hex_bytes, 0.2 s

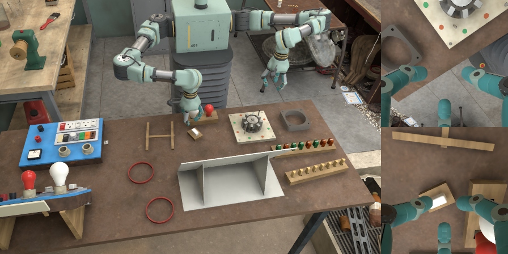R 3 1000 980, 0 100 0, 35 0 94, 36, tips 0 -26 147, 23 13 146, -23 13 147. L 397 898 1117, 1 100 1, -100 1 -5, 50, tips 0 33 147, 29 -16 147, -28 -16 146. Base. Camera 1903, 0 73 68, 100 -1 0

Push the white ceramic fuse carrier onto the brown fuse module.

7D18058FF7FD7FA7F1BEE8008008008008008008008008008017FB802800800800A70800800800800800800800800800800800800
